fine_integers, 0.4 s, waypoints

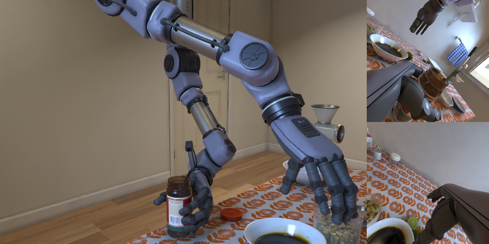R 616 87 157, 0 0 -100, 100 0 0, 96, tips 15 -12 123, 26 105 124, 5 106 125, -16 106 122, -40 102 103. L 349 -21 70, 10 -97 -22, -99 -10 0, 75, tips 15 -3 125, 25 -93 126, 5 -94 125, -15 -94 122, -37 -89 109. Base. Camera 930 -376 380, -82 54 -18, 55 83 -1
61615,8704,15693,22212,22207,9,9600,1502,-1203,12307,2592,10541,12444,500,10632,12533,-1610,10617,12175,-3972,10201,10319,34914,-2127,7027,14564,-13122,11607,7545,1526,-287,12466,2469,-9279,12564,500,-9387,12521,-1498,-9377,12164,-3696,-8938,10888,0,0,0

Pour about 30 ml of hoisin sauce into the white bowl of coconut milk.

61607,8713,15713,22214,22207,3,9600,1499,-1201,12307,2591,10539,12445,500,10631,12533,-1610,10615,12175,-3972,10200,10320,34912,-2126,7025,14565,-13129,11597,7121,1520,-501,12453,2375,-8831,12536,500,-8874,12522,-1498,-8877,12164,-3596,-8538,10988,6,-5,3
